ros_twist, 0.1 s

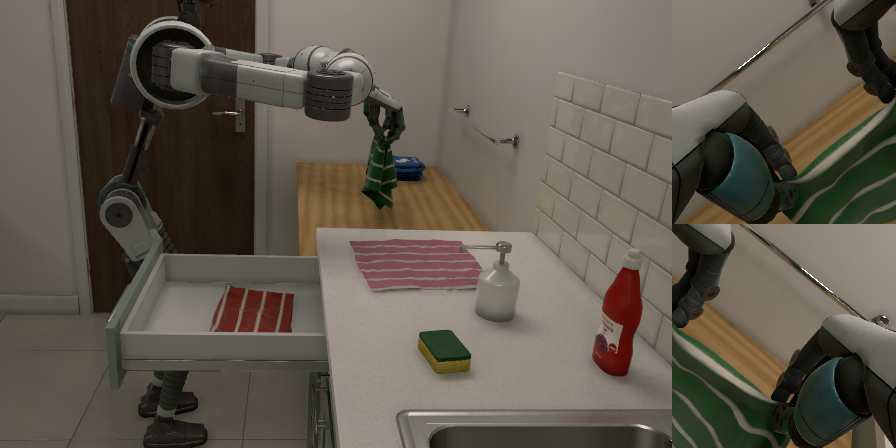R 709 -104 1095, 8 -1 -100, 100 -3 8, 0, tips 22 49 151, 30 69 153, 6 71 153. L 739 58 1094, 9 -3 -100, -94 33 -9, 1, tips 22 -49 152, 30 -69 154, 6 -72 154. Base. Camera 31 -2035 1503, 25 91 -33, 97 -25 5

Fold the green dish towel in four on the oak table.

right_twist: {linear: {x: 0.000, y: 0.000, z: 0.000}, angular: {x: 0.00, y: 0.00, z: 0.00}}
right_gripper: {position: 0.000}
right_thumb: {thumb_x: 0.000, thumb_y: 0.000, thumb_z: 0.000}
right_index: {index_x: 0.000, index_y: 0.000, index_z: 0.000}
right_middle: {middle_x: 0.000, middle_y: 0.000, middle_z: 0.000}
left_twist: {linear: {x: 0.000, y: 0.000, z: 0.000}, angular: {x: 0.00, y: 0.00, z: 0.00}}
left_gripper: {position: 0.000}
left_thumb: {thumb_x: 0.000, thumb_y: 0.000, thumb_z: 0.000}
left_index: {index_x: 0.000, index_y: 0.000, index_z: 0.000}
left_middle: {middle_x: 0.000, middle_y: 0.000, middle_z: 0.000}
cmd_vel: {linear: {x: -0.020, y: 0.000}, angular: {z: 0.00}}
